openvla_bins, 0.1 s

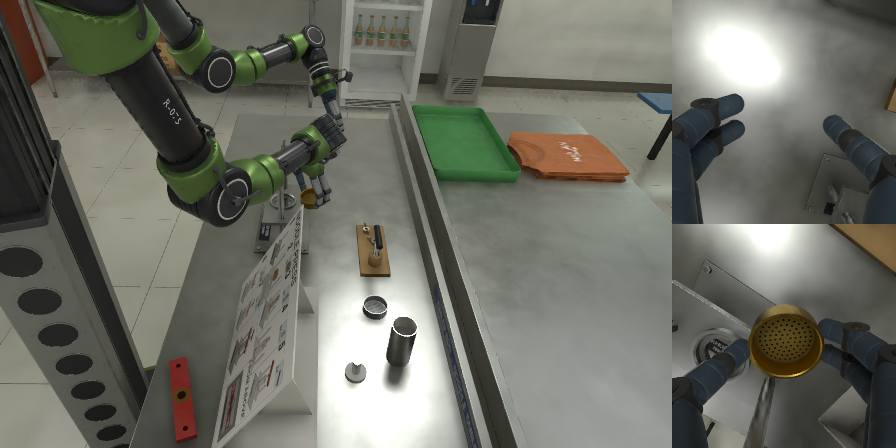R -65 -78 1185, 2 69 73, 63 56 -54, 53, tips 0 -35 145, 12 35 147, -12 35 147. L 5 -314 1364, 30 68 67, 23 62 -75, 63, tips 0 41 145, 12 -39 147, -12 -39 147. Base. Camera 853, 5 -77 -63

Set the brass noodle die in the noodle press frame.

114 124 136 121 121 128 77 128 128 128 128 128 128 128 128 128 128 128 128 128 128 128 128 128 128 128 128 128 128 128 128 128 128 128 128
